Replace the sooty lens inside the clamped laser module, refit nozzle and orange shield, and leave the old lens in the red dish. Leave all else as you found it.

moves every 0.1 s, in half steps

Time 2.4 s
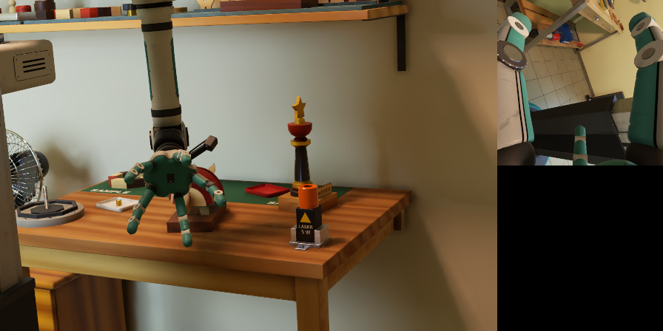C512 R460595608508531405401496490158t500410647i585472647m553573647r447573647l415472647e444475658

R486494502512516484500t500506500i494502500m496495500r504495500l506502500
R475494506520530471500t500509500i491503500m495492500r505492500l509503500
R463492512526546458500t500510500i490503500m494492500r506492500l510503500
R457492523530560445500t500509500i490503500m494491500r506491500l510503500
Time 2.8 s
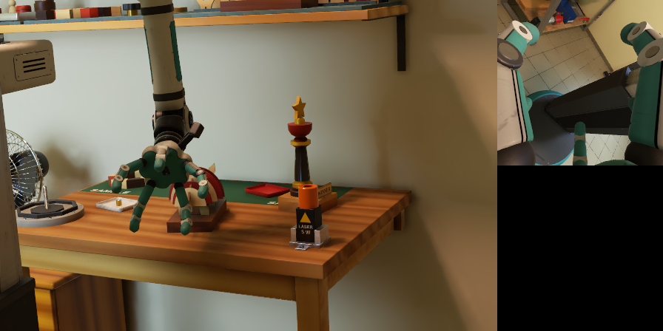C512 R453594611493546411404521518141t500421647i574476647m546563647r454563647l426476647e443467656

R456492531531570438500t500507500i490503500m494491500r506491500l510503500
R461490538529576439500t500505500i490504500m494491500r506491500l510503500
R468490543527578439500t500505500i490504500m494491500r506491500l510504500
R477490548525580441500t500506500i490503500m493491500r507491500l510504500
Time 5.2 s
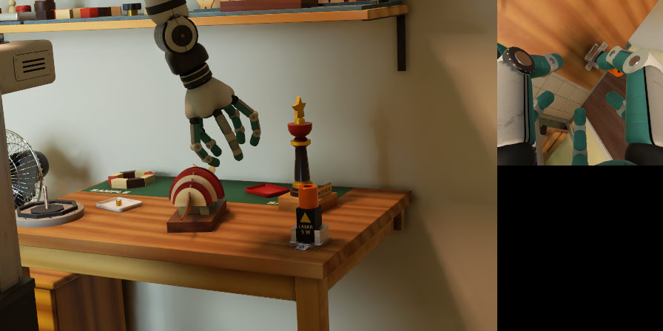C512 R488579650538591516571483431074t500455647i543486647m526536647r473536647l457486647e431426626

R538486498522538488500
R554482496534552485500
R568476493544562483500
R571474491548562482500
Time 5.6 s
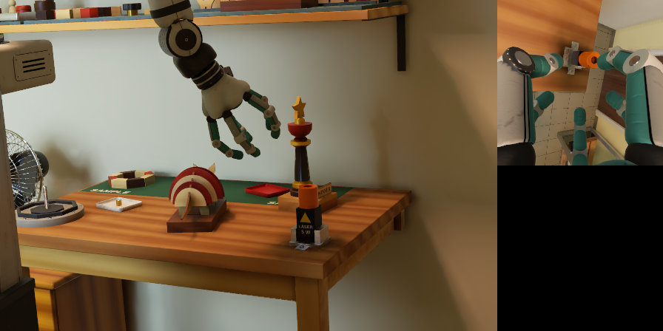C512 R501575649555581521536500407074t500455647i543486647m526536647r473536647l457486647e434428624

R563474490548556484500
R545480491537542488500
R527486494523526492500
R512492496511512494500
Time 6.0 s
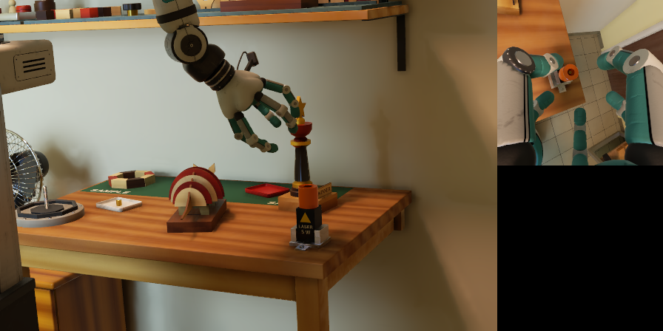C512 R511571648566571523510521403074t500455647i543486647m526536647r473536647l457486647e437430623

hold
hold
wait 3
R496496499
hold
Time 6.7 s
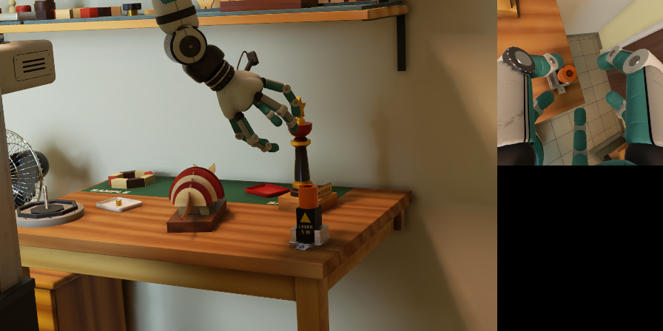C512 R511571648567571523510522403074t500455647i543486647m526536647r473536647l457486647e437430623

hold
hold
R498502498
R498514498e500516498
R498530498e500532498
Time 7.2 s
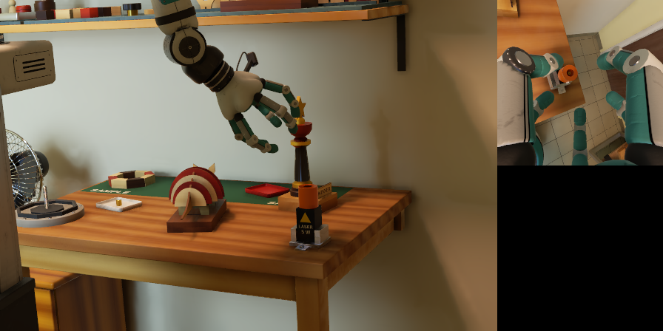C512 R511572648567571523510522403074t500455647i543486647m526536647r473536647l457486647e437432623

R498544498e502544500
R498548498e506548501
R498546500e504546501
R500540500e502542500
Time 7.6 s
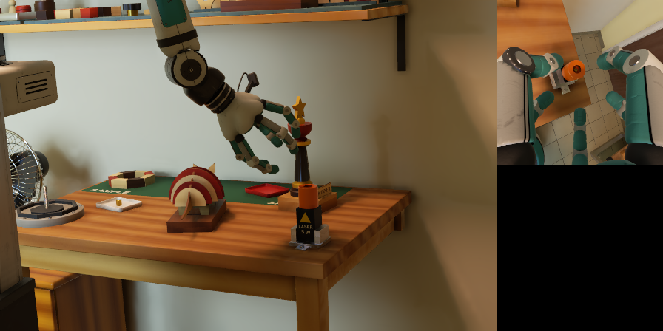C512 R511583648567571523510522403074t500455647i543486647m526536647r473536647l457486647e438442623

R498534498e498536498
R498520498e491524495
hold
hold
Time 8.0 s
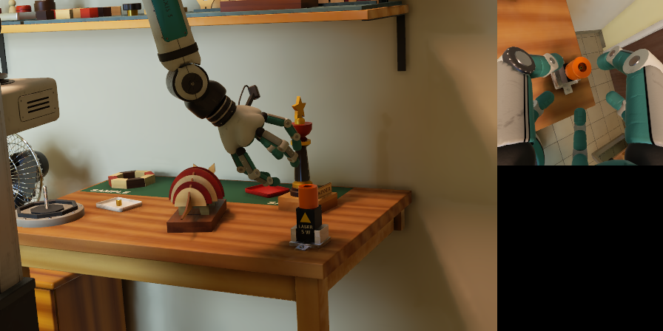C512 R511588648567571523510522403074t500455647i543486647m526536647r473536647l457486647e437447622

hold
hold
hold
R519514503t500501500i499500500r501499500l501500500
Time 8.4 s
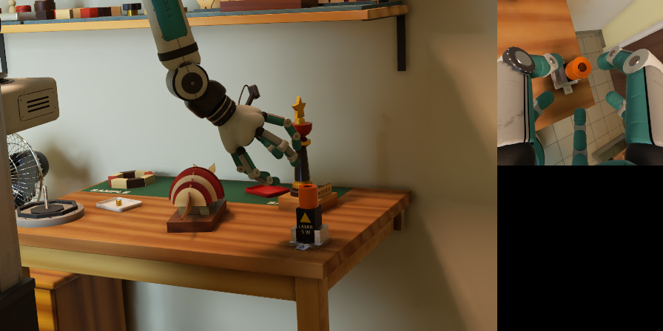C512 R511588648567571523510522403074t500455647i543486647m526536647r473536647l457486647e437447623

R542532508t500507498i491503498m495493498r506493498l509503498
R552548512500502502500t500502500i498500500m499499500r501499500l502500500
R551558512t500504499i495502499m497496499r503495499l505502499
R536554509t500499501i502499501m501501501r499501501l498499501
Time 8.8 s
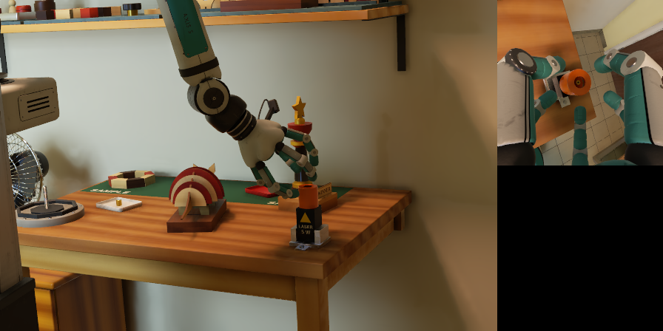C512 R521598650567571522509522403066t500459646i539488646m524533646r476533646l461487646e445458625

R517540503
R504520499
hold
hold
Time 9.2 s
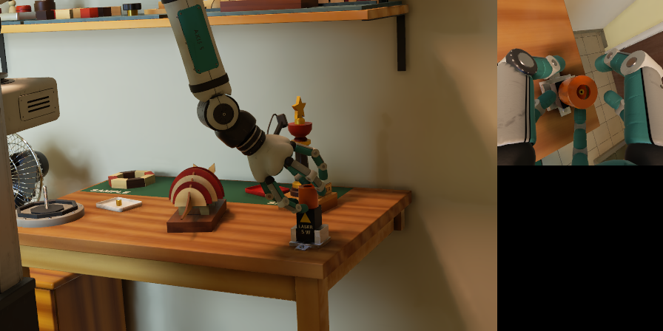C512 R524604651567571522509522403067t500458647i540487647m524534647r476533647l460487647e449463626

R498498498502500500500
R498498500
hold
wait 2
Rt500504500i496501500m498497500r503497500l504501500
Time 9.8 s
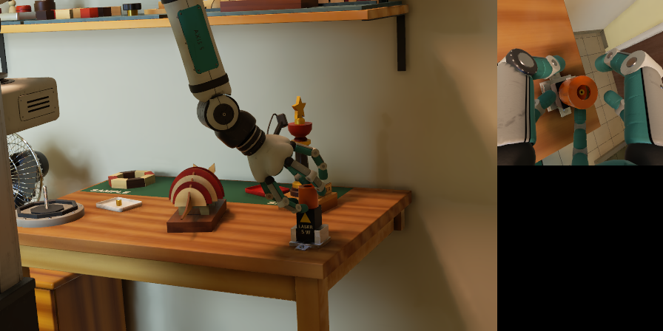C512 R524604651567571523509522403067t500458647i540487647m524534647r476533647l460487647e449463626

Rt500505500i495502500m497496500r503495500l505502500
Rt500506500i495502500r503495500l505502500
Rt500505500i495502500m497496500r503495500l505502500
Rt500505500i495502500m497496500r501499500l505502500
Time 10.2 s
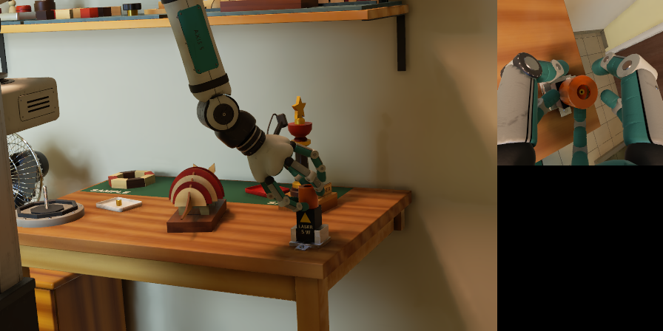C512 R524604651567571523509522403057t500465647i535489647m522530647r478529647l465489647e449463626

Rt500505500i494502500m497496500l506502500
Rt500505500i494502500m497496500r500500499l503501500
Rt500505500i494502500m497496500l501500499
Rt500505500i494502500m497496500l500500499
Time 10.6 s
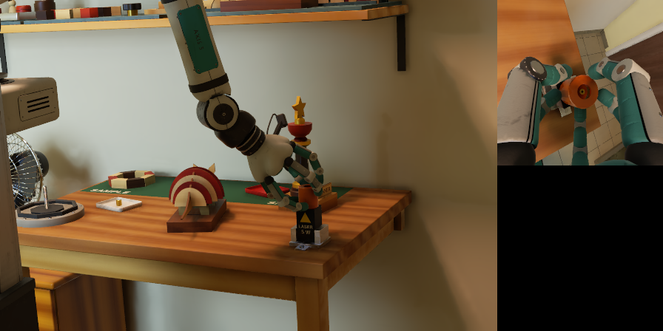C512 R524604651567571523509522403049t500471647i528491647m518525647r479530647l468490647e449463626

Rt500505500i494502500m497496500
R498498498t500505500i497501500m497496500
Rt500505500i499500499m497496500
Rt500503498i493502497m498496498r503496498l505502498
Rt500510495i483505492m492489493r509488495l515505494
Rt500516491i475508486m487481487r514480490l523508489
Ri476508487m487482488r513481491
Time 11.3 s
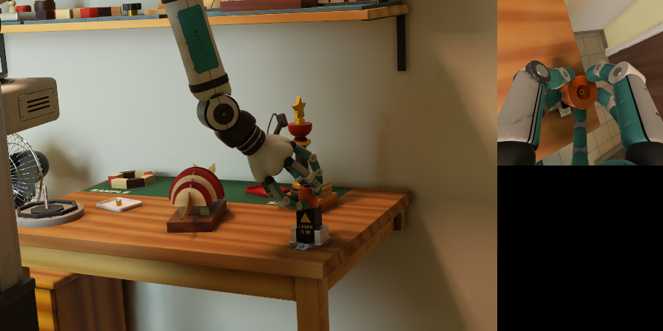C512 R524604651567571523509522403041t500476646i524492647m515521646r479529646l468489646e449463626

R498494498t500517491i475508486m486481487r514479490l524509489
R498486498t500517490i474509485m485480486r515478488l525509487
R498476498m486480486
R496470499i476508486m487479486l523511488
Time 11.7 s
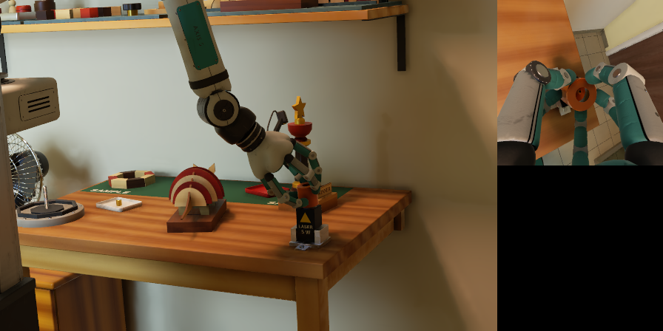C512 R524601651566571523509522403038t500478645i522495645m512522646r481528646l473487645e448461625

R498462500t500513493i480504490m492479488r510482491l515513492
R500446500t500514492i478504488m492476486r511480490l515516491
R500450500t500515492i477504488m491475485r512479489l516517490
R500474498t500513493i481504490m494477488r509482491l512517492
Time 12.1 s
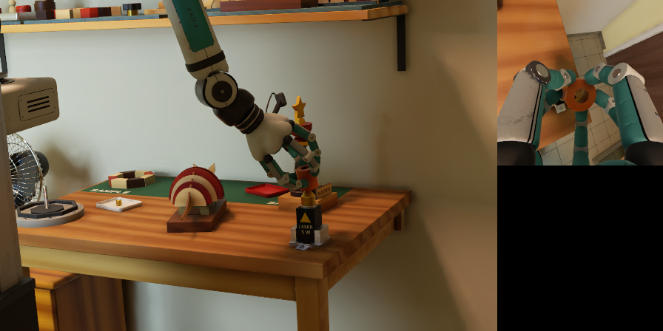C512 R524592651567571523509522403037t500478645i521493645m512522646r482528645l474487645e443454624

Rt500510495i485504493m496481491r505484494l508516495
Ri487506494
Ri488507494r503482494l510512495
R486490500498498502500t500509496i489507494l511512494
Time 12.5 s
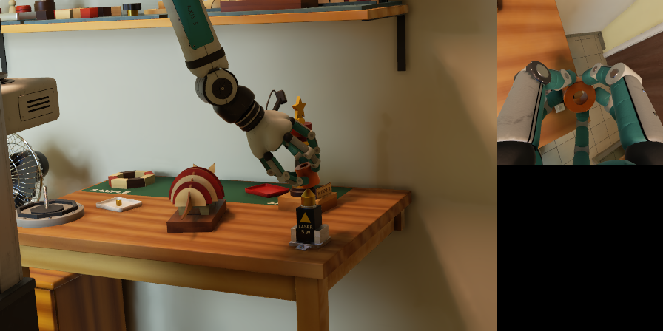C512 R524592651567571523509522403037t500479645i519492645m515519645r483529646l472491645e443454624

R464476504497498505500m492484492r502481493
R440490507497496507500
R422530508497492509500
R419564511499492508500
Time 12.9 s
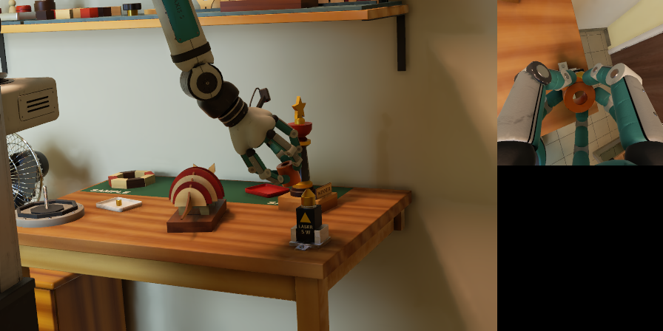C512 R512592652562575523512521403036t500479645i519493645m514519646r483529646l472490645e439450625

R423578510499492506500i490508494m492485491r502480492
R427582509499492504500
R429584509499492504500
R442578507498494502500i490507495m493484491r502479492l511514493
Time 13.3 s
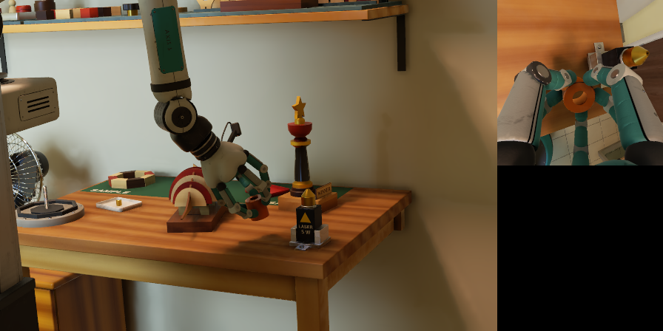C512 R496610655558577526516520403036t500479645i519494645m514519645r482528646l472490645e445461632

R466568503498496502500
R484546500
R494520499
Ri491507495l511516493
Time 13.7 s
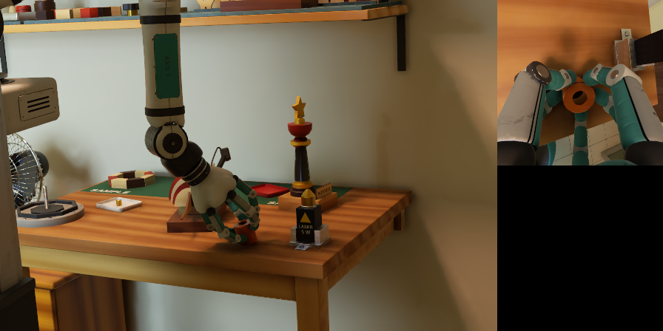C512 R491621655557578526518520404036t500479645i519494645m514519645r481528646l472490645e449470636

hold
hold
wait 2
R500496500
hold
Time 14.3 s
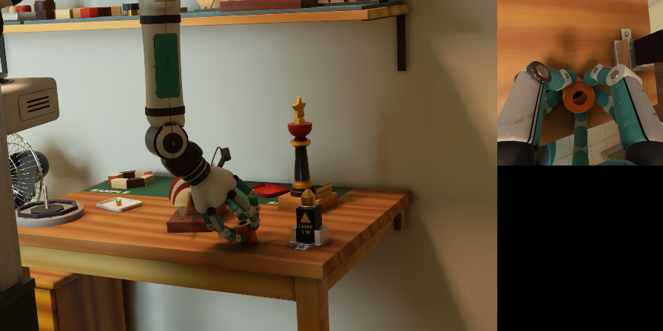C512 R492621655557578526518520404036t500479645i519494645m514519645r481528646l471490646e449470636

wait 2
R498500498
R498504498
R500506498i492506495r503478491l512516492
R498498498t500510495i490507494m491483490r504477490l513517491
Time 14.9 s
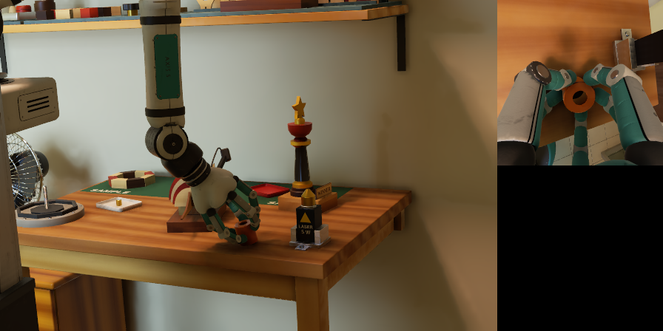C512 R492621655557578526518520404036t500479645i519494645m514519645r481528646l472490645e450471636

Rt500511494i488508493m490482488r504475489l515517490
hold
Rl515518490
Ri489507494m491482489
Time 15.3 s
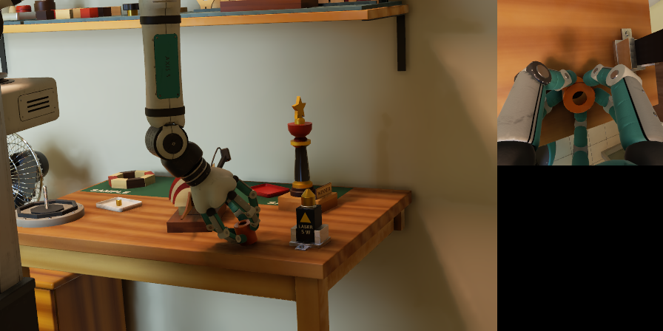C512 R491621655556578526518520404036t500479645i519494645m514519645r481528646l472490645e449471636

hold
Rt500510496i490506495m491483491r508478490l516514491
Rt500504498i496503498m496492496r503490496l507506497
R500498498t500500499i500501500m499500500r499500500l499500500
Rt500500499i500500499m500500499r499500500
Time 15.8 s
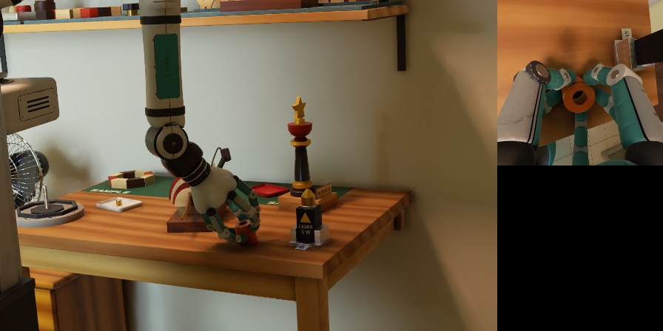C512 R492621655557578526518520404039t500478645i520494646m514521646r481529646l471488646e450471636

Rt500499500i500500499m500500499r499500500
Ri501500500m501500500r499500500l499501500
Rt500498500i502500500m501501500r499501500l498501500
Rt500493500i507498500m504505500r496504500l494500500
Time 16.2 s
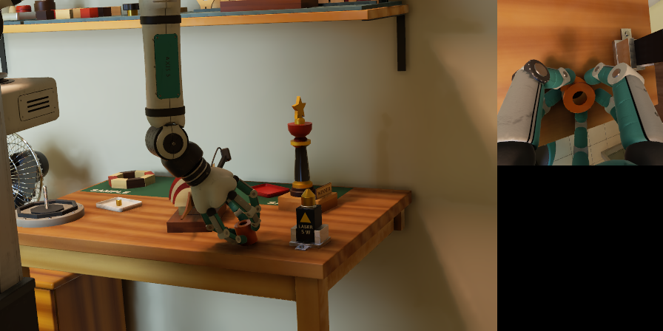C512 R492621655557578526518520404042t500476645i521494645m515522645r480530646l469488646e450471636

Rt500487501i514495501m507509501r492508501l488498501
Rt500486501i515495501m508510501r492508500l488497500
Rt500490501m506507501r495505500l493498500
Ri506498500r499502500l498500500
